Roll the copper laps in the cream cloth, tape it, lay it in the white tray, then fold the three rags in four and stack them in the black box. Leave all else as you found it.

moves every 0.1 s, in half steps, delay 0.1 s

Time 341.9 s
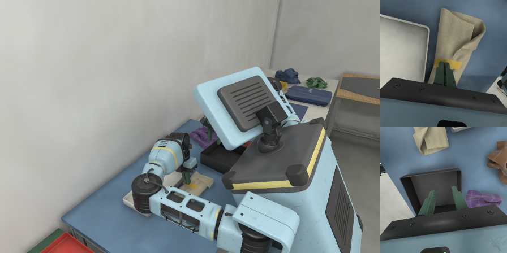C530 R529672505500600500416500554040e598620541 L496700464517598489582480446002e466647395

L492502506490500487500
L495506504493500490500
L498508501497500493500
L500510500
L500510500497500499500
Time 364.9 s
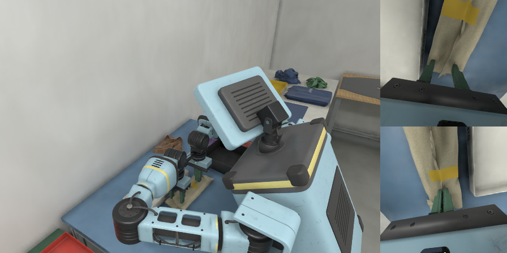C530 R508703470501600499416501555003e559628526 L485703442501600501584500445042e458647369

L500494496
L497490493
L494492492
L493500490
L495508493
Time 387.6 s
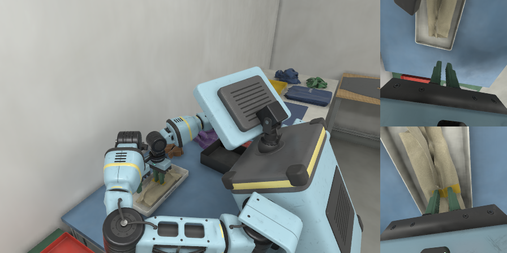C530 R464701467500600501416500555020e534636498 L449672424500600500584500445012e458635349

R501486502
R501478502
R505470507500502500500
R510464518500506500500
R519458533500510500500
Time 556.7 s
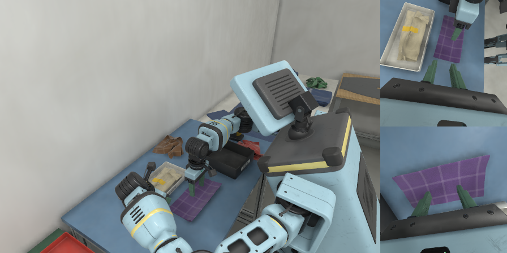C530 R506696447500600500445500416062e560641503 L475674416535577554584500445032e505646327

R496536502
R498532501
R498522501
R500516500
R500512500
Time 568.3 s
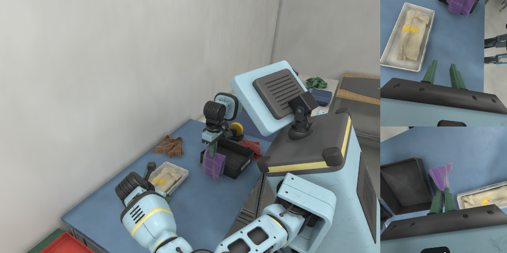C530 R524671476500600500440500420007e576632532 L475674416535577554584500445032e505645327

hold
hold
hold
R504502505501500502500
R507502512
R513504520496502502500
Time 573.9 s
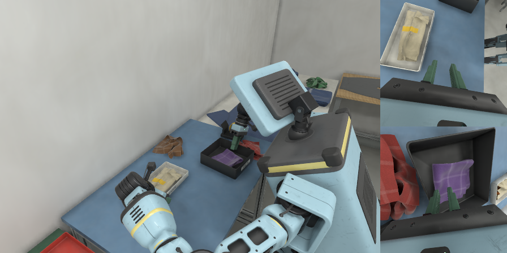C530 R556694520474591467443458430019e642655565 L475674416535577554584500445032e505645327

R501498502
R500500500
hold
R502498499500500500505
R503490503502500499500
R508478508507500495500
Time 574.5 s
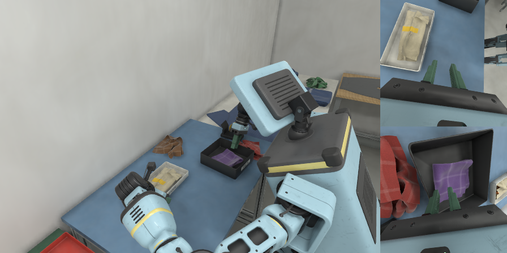C530 R556693520474591468443458429024e643655566 L475674416535577554584500445032e505645327

R516460511513500490500
R522448515516500487500
R527448517519500483500
R530452520521500482500
R532462519519500483500
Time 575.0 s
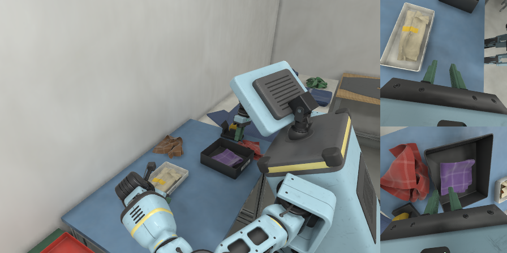C530 R562681524484597481439475425024e640649566 L475674416535577554584500445032e505645327

R535470520517500484500
R537474519517500484500e497474499
R533476516518500486500
R524480511512500488500
R516486506508500492500
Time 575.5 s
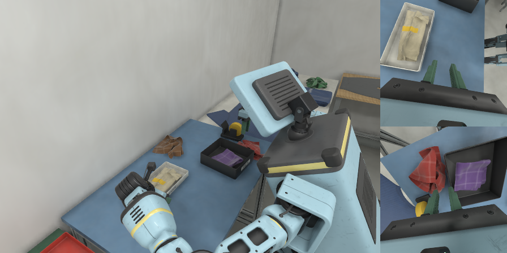C530 R571673529497600498437497423024e638642565 L475674416535577554584500445032e505646327

hold
R503500501
hold
hold
R487502495500496500514
R474506490500490500500
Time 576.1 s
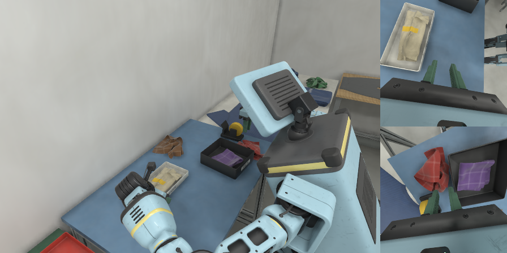C530 R572672530500600500437500423024e638641565 L475674416535577554584500445032e505646327

R454512479500480500500
R435516471500472500500
R426518469500470500500
R423520468500470500500e423500483
R427522468501470502500
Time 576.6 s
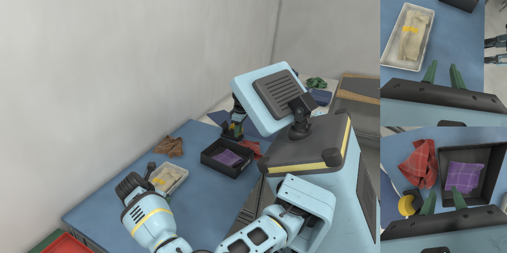C530 R558675524500600500453500412038e622642563 L475674416535577554584500445032e505646327

R436526473501472502500
R449534478500476500500
R459536481501478502500
R464538483501480502500
R466540486501482502500 L500500500
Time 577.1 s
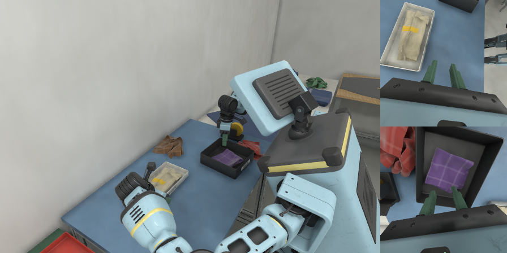C530 R543683517501600500477500403038e606645558 L475675416535577554584500445032e505645327

R466540486498482501500
R468540486500480500500
R468538486501482502500
R470534487501484502500
R478526490500488500500
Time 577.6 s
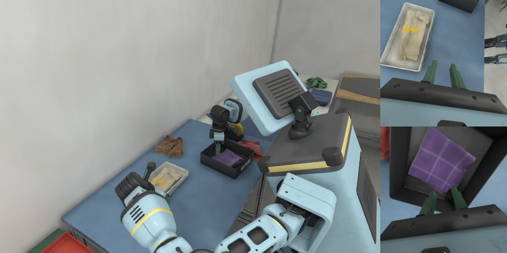C530 R533694512500600500495500400038e598651554 L475675416535577554584500445032e505645327

R486518493500492500500
hold
hold
R500500500
hold
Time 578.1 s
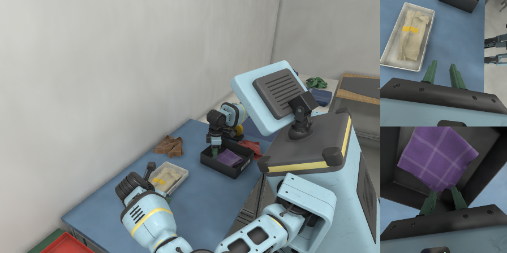C530 R530698511500600500501500400038e595653552 L475675416535577554584500445032e505645327

R498500501500498500508
R498506501500494500500
R496512500500490500500
R494520501500484500500
R494524501500482500500e500504500
R496522500500488500500
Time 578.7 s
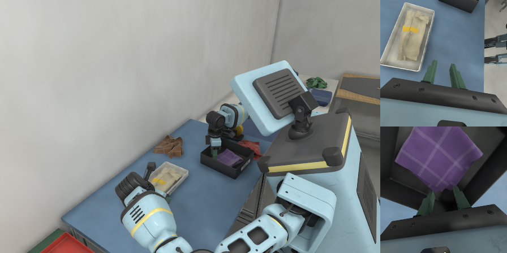C530 R529701511500600500509500400046e595654552 L475675416535577554584500445032e505645327

R498516501500494500500
R500514500
R500512500
R500510500
R500508500
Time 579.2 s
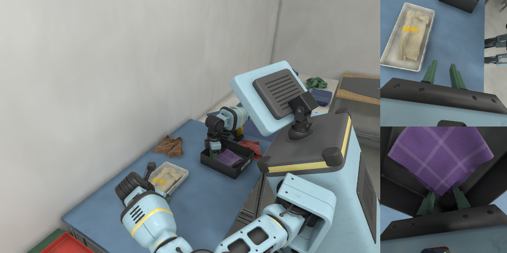C530 R529705511500600500515500401046e595655552 L475674416535577554584500445032e505645327

hold
hold
R500508500500500500496
R500506500
R501506502503500501496
hold
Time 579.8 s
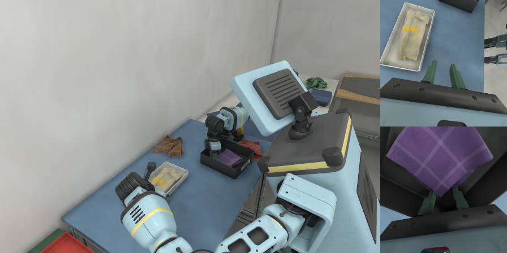C530 R529706511500600499515499401042e595656552 L475675416535577554584500445032e505645327

R499506503500500500496
hold
R501506502502500499496
R501506502
R501506502502500499496
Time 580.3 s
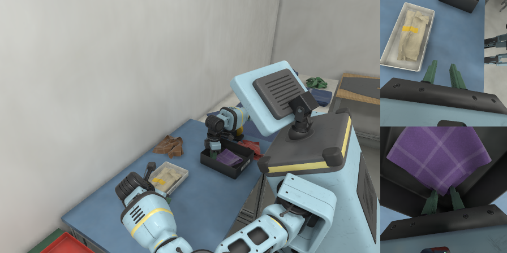C530 R529706511500600500516499401031e595656552 L475675416535577554584500445032e505645327

hold
R501506502501502502497
hold
hold
hold
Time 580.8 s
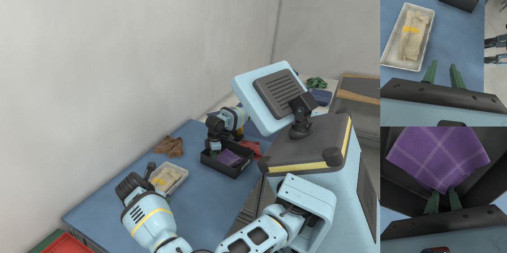C530 R529706511500600500515500401025e595656552 L475674416535577554584500445032e505645327

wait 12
R501504502502500499504
R501500502
R501492502
R500484500
R500476500
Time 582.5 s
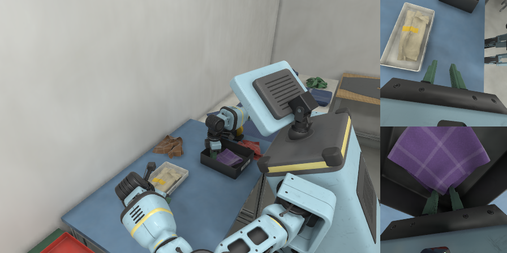C530 R529704511500600500515500401029e595655552 L475675416535577554584500445032e505645327

R502470499500502500500
R507454501500506500500
R512438503500512500500
R518432507500516500500
R526436510499520498500e517464510
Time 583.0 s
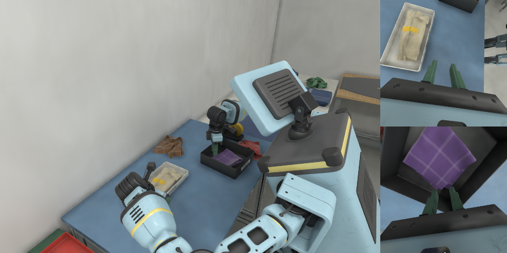C530 R531692511500600500508500400028e595650552 L475674416535577554584500445032e505645327

R537450519499524498500e531470517
R545466524500524500500
R551478528500524500500
R554482529500526500500
R554482529499526498500
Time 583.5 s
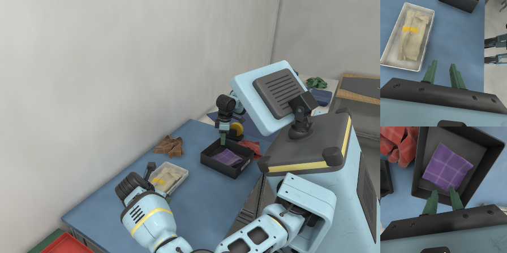C530 R542681517500600500486500401028e605644557 L475675416535577554584500445032e505645327

R554482529499526498500
R550484526499524498500
R548486525500522500500
R537488519500518500500
R523492512500512500500e527492506
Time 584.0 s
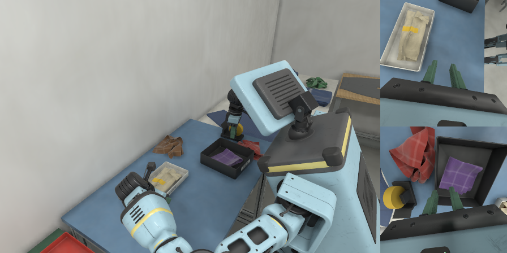C530 R556677525499600500464500407028e619643563 L475675416535577554584500445032e505645327

R509496505e512490502
R503498501
hold
hold
R513502501499504498500
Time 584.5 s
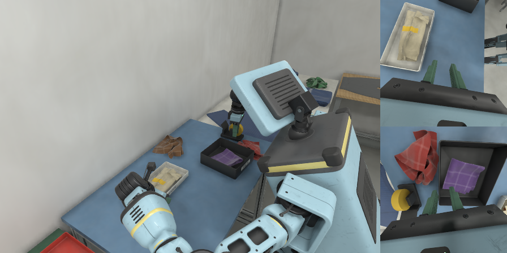C530 R558676526500600500461500408028e623642564 L475675416535577554584500445032e505645327

R531504502498508496500
R555506507498512494500
R575508507497516493500
R586510507495520493500
R586512507495520493500
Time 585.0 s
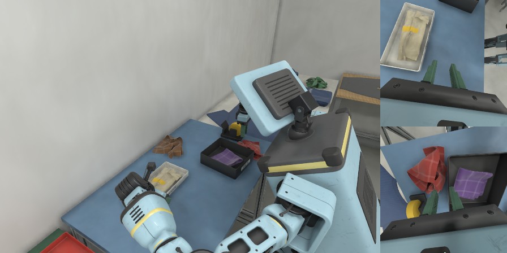C530 R571677528504600498451500413028e633643565 L475675416535577554584500445032e505645327

R575518502497518493500
R560526498497516493500
R548534495498514494500
R540538492497512497500
R538540492497512497500
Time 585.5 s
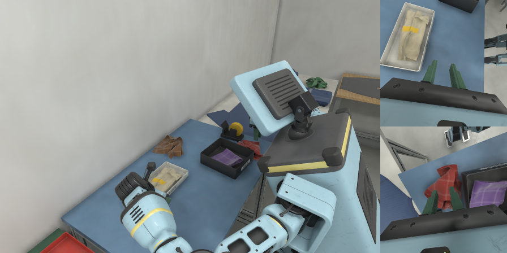C530 R589684528508599494438500422028e651646565 L475675416535577554584500445032e505645327

R538538492499510498500
R535538491499510498500
R534534492499510498500
R525526493499508498500
R516516497499504498500
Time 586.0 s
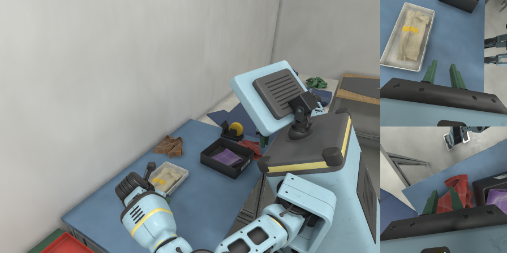C530 R599694526509599492430500428028e663649563 L475675416535577554584500445032e505645327

R506508499497502499500
hold
R500500500500500500500
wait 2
R498504496
R496510495499500503500
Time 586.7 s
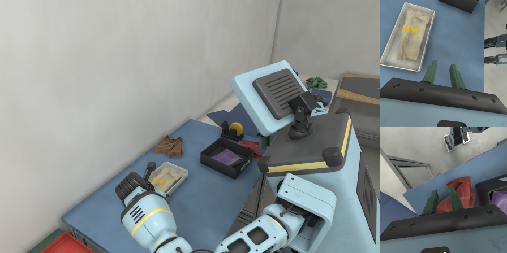C530 R600696525509599491429500429028e666649562 L475675416535577554584500445032e505645327

R494514492
R495516489499500503500
R493518490497500503500
R494518492
R493518494
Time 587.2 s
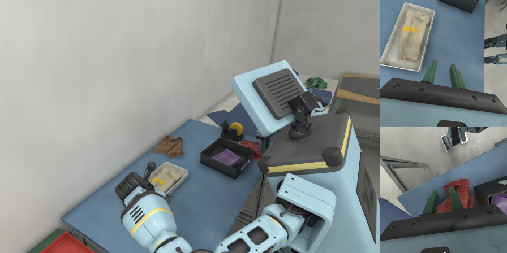C530 R599700523507599489429497429028e665651562 L475675416535577554584500445032e505645327

R496518495
R497518497
R497516499
R498512501
R500510500
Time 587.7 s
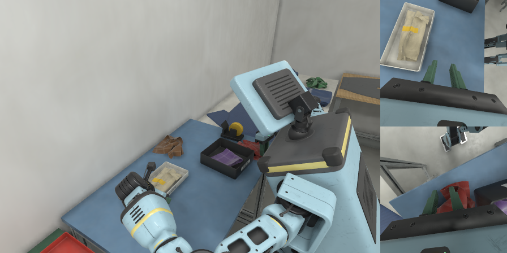C530 R598704522507599489429497430028e663652563 L475675416535577554584500445032e505645327

R500510500e503494501
hold
R498502501
hold
hold
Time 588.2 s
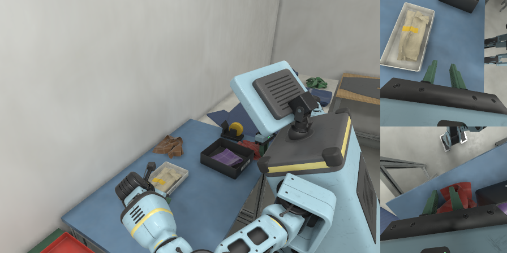C530 R597706522507599489429497429028e663652563 L475675416535577554584500445032e505645327

hold
R500502500
R500504500
R500506500
hold
R500506500
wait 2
R500506500500500500496
hold
R502506499500500500496
R503506501
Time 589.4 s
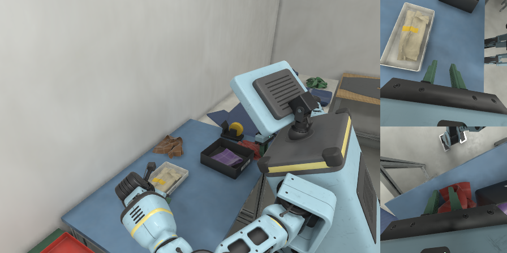C530 R597707522506599489429496429024e664652562 L475675416535577554584500445032e505645327

R503506501500500500496
hold
R503506501499500498496
hold
R501506502499502498496
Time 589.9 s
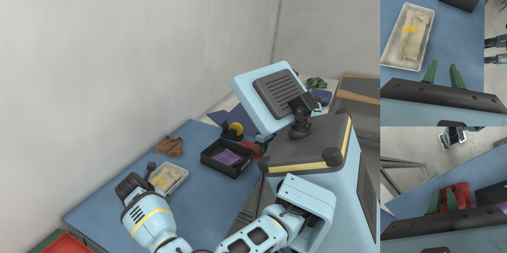C530 R597707522505599489430495429016e664652562 L475675416535577554584500445032e505645327

hold
R502506499500500500497
hold
R501506502501500497497
hold
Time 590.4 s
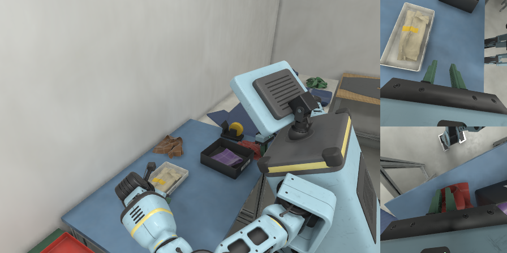C530 R597707522505599488429495429010e665652562 L475675416535577554584500445032e505645327

R501508502499500498497
hold
R503508501
hold
hold
R500506500497502503525
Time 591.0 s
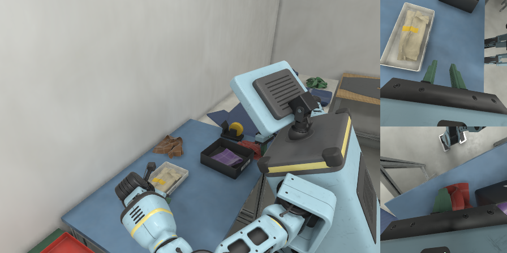C530 R597706522506599488429496429000e664652562 L475675416535577554584500445032e505645327

R499504498494502507500
R499504498492500508500
R499504498492500506500
R499506498495500504500
R498506496
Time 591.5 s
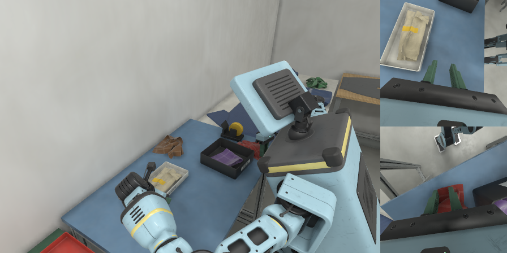C530 R597706521500599483429488430025e668651561 L475674416535577554584500445032e505645327

R497506497498500501500
R496506495
R496506495
R496506495
R496506495
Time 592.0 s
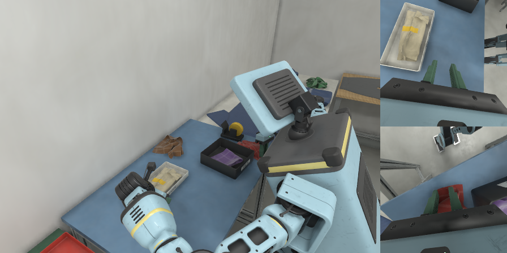C530 R596706521500599483430488430025e668651561 L475674416535577554584500445032e505645327

hold
R498504496
hold
R499506498502500495500
R499508498508500488500
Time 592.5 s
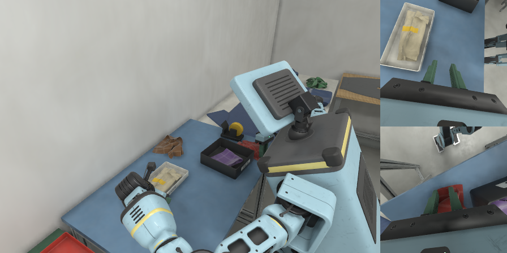C530 R596706520500599484430488430025e667652562 L475674416535577554584500445032e505645327

R499510498510500487500
R500510500510500489500
R500510500
R500510500501500497500
hold
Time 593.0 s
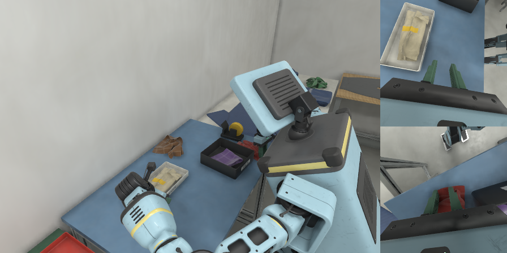C530 R596706520508599492429500430025e658653564 L475674416535577554584500445032e505645327

hold
hold
R500510500499500498496
hold
R500510500500500500496
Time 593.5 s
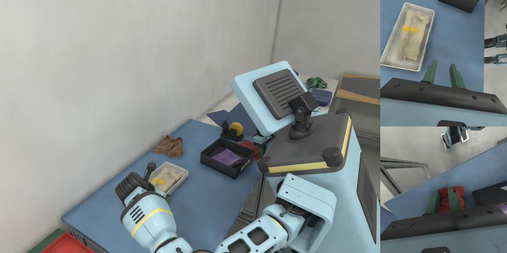C530 R595706520509599492429500429021e658653564 L475674416535577554584500445032e505645327

hold
R502510499499500498496
hold
R502508499499500498496
hold
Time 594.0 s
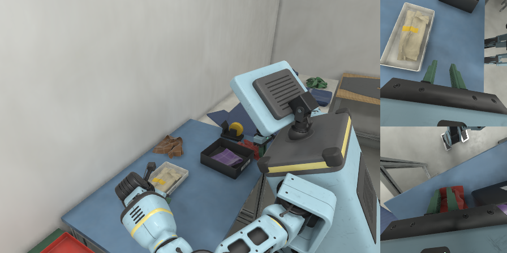C530 R595706520508599492429500429013e658653564 L475675416535577554584500445032e505645327

R502510499500500500497
hold
R502508499497500499497
hold
R500510500499500498497
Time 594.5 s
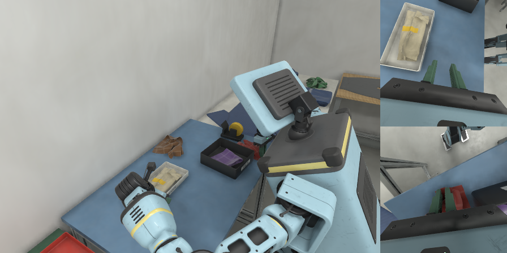C530 R596706520508599491429500430009e658653564 L475675416535577554584500445032e505645327

hold
R500508500499500498497
hold
hold
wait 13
R502506499500500500526
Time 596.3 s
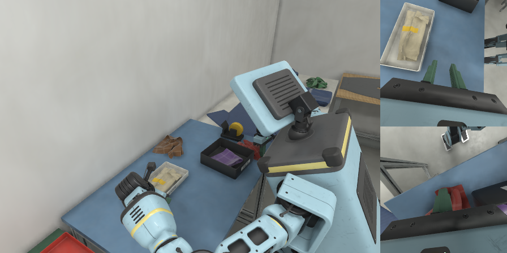C530 R595706520509599492429500430000e658653564 L475674416535577554584500445032e505645327

R504502498
R504494498
R504484500497500499500
R506468504497498499500
R507456510499496498500
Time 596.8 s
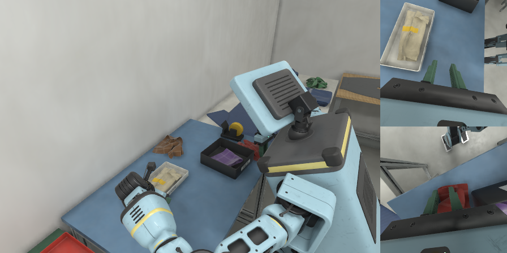C530 R596704520509599491429500429026e659652564 L475675416535577554584500445032e505645327

R505448522500490500500
R500450535501484502500
R493462549502476504500
R488474558503470503500
R485482561504470505500
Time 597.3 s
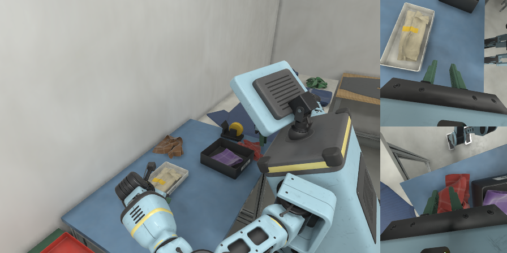C530 R596692529509599493441499419026e662649563 L475674416535577554584500445032e505645327

R483486562504468505500
R484496559505468507500
R483504555505470507500
R483512547503470507500
R484518539504472509500
